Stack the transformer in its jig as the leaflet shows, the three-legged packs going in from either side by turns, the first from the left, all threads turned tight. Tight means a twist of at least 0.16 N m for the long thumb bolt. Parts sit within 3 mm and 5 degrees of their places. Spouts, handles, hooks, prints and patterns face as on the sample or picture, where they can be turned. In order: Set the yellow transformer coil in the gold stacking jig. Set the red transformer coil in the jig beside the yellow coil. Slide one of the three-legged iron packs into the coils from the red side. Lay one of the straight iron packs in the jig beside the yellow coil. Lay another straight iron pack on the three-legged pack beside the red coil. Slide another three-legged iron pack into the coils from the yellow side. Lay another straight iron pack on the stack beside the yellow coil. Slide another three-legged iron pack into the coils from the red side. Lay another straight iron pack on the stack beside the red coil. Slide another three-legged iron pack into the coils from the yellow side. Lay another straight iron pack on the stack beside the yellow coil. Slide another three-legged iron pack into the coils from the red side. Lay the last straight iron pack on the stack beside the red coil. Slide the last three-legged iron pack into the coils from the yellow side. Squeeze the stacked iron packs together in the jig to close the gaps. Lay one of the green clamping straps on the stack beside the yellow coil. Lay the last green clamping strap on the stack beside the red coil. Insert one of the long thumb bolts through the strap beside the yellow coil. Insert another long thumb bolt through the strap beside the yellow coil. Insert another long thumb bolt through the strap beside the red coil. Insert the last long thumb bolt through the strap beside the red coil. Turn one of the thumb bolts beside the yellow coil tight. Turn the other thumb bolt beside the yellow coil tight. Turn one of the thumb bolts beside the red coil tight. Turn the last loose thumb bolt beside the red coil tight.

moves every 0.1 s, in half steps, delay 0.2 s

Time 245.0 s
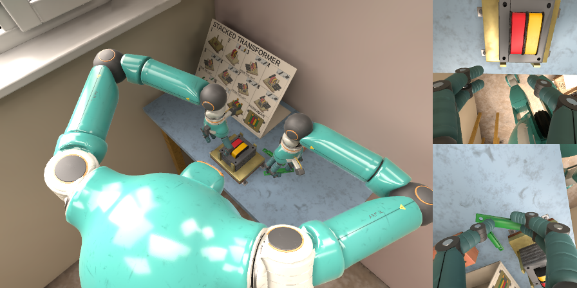C557 R539699356497600498410497457029t500477644i512515643m488531647e595646310 L488691372501600501564500424061t500542646i512462647m488464647e415623395

R430480540500456500500t500516494m500480494 L470506538500508500500t500495500
R444486533502466502500t500517493i500497499m500479494 L487506551500508502500t500496499i500503499m500503499
R458494526502472502500 L505508556500506502500t500499500i500501500m500501500
R467502522502476500500t500517492i500498499m500477493 L515510559500506500500t500499500
R477504515500486500500t500518492i500498499m500476493 L521512559t500499500m500499500
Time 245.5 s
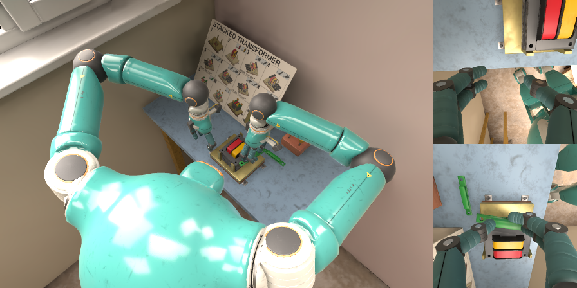C557 R520694367498600498435497424027t500478643i512512642m488532647e582645327 L479693381500600500559500419051t500535645i512467646m488467646e407624395

Rt500518492i500498499 L525516559500504500500
Rt500519492i500498499m500474492 L527524556500504500500
R502500498502500500500m500473492 L527532550502504500500
Rt500520491i500498499 L520542535
L511552519
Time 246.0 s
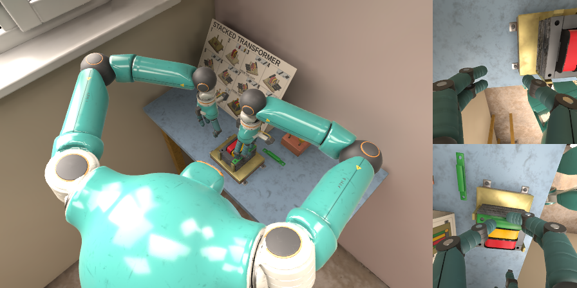C557 R516695369498600497442497419025t500479643i512509641m488533647e579646330 L485697397500600500556500417051t500535645i512466647m488467646e412628396

L504540508
Rt500518492
R500498500i500500501
hold
Rt500517493i500501501m500473492
